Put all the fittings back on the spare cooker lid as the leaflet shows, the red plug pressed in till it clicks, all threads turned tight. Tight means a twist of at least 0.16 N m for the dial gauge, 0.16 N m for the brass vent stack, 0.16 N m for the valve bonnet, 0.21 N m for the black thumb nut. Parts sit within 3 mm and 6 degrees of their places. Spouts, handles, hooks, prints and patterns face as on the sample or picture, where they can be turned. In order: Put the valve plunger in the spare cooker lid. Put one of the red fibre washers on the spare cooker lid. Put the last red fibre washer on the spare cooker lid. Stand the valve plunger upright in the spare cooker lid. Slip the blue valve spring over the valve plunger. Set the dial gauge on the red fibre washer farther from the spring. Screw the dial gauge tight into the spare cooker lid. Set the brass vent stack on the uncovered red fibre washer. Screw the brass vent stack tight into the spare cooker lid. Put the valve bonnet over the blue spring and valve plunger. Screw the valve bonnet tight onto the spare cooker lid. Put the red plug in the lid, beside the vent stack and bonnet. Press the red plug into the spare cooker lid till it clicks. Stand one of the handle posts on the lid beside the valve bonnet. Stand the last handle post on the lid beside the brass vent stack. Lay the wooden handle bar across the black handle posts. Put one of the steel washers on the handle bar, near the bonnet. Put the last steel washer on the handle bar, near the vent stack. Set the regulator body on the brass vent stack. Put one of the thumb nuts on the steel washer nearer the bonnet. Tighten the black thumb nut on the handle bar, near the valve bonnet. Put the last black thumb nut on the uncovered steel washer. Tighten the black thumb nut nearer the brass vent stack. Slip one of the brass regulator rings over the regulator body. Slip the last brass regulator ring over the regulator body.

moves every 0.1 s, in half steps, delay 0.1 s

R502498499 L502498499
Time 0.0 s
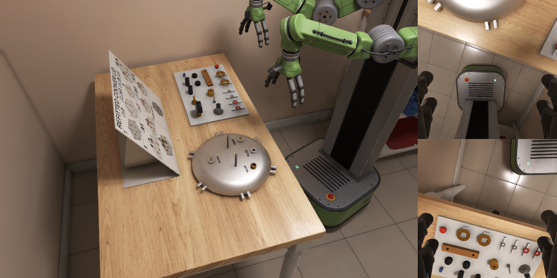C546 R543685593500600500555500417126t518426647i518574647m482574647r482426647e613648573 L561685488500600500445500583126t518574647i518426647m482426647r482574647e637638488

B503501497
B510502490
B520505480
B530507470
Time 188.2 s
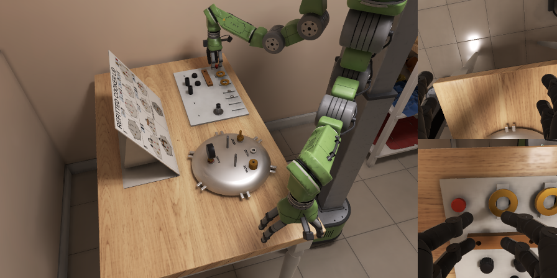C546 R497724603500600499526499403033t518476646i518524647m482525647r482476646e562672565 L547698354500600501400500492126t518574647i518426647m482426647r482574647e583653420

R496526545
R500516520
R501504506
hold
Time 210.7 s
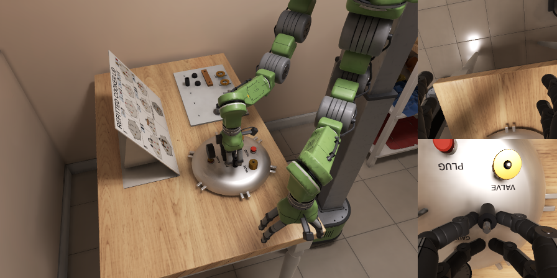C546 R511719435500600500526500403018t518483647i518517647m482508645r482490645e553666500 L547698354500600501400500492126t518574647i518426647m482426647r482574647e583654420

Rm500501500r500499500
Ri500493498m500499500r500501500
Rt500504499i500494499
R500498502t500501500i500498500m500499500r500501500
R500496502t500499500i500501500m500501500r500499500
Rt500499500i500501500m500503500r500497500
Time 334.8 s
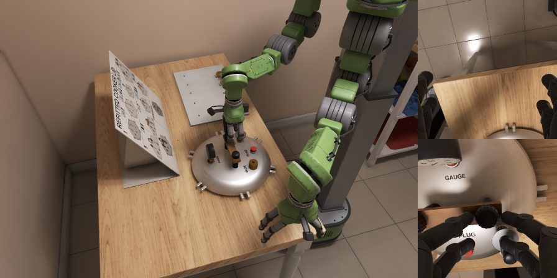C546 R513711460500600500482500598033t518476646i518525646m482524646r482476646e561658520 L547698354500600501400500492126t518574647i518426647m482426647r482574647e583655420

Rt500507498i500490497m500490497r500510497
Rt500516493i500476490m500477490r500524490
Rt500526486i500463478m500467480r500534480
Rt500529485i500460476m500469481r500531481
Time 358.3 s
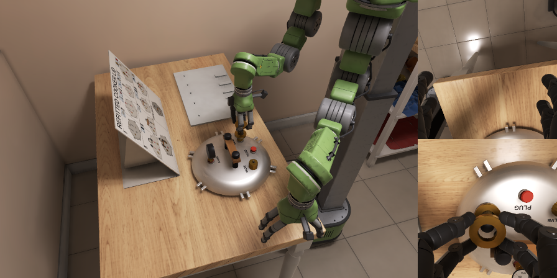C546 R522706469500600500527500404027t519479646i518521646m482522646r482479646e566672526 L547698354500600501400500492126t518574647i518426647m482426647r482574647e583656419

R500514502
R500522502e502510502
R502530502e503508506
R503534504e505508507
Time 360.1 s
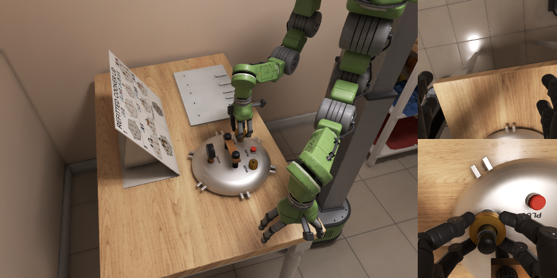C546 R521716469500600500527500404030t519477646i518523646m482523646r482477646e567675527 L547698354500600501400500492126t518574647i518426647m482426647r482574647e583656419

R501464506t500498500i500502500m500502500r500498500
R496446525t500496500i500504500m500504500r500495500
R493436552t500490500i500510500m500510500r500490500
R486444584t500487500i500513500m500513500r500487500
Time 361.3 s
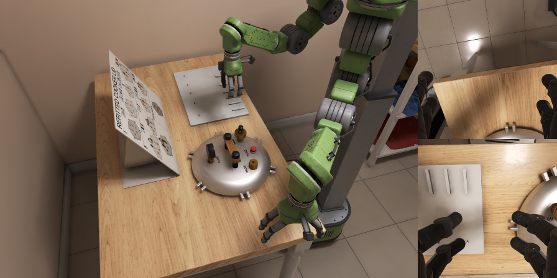C546 R514698512500600499527499404060t519462646i518538646m482538646r482463646e577663546 L547698354500600501400500492126t518574647i518426647m482426647r482574647e583656419

hold
hold
hold
hold
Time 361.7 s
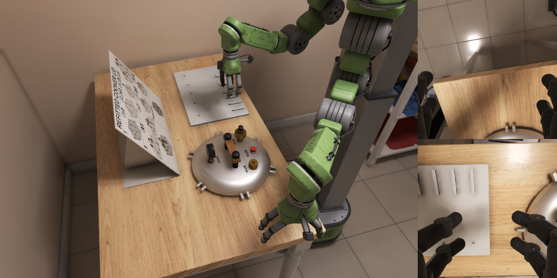C546 R513699514500600500527500404060t519462646i518538646m482538646r482462646e578663546 L547698354500600501400500492126t518574647i518426647m482426647r482574647e583656419

hold
hold
hold
hold
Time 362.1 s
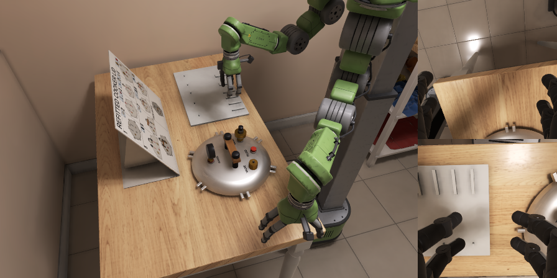C546 R513699514500600500527500404060t519462646i518538646m482538646r482462646e578663546 L547698354500600501400500492126t518574647i518426647m482426647r482574647e583656419

hold
hold
hold
hold
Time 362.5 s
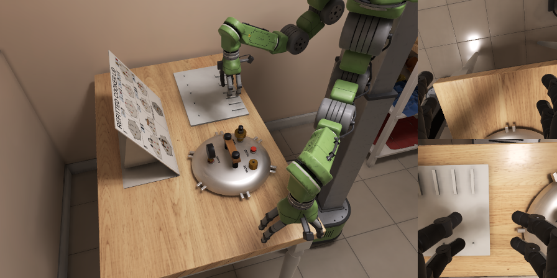C546 R513699514500600500527500404060t519462646i518538646m482538646r482462646e578663546 L547698354500600501400500492126t518574647i518426647m482426647r482574647e583656419

done
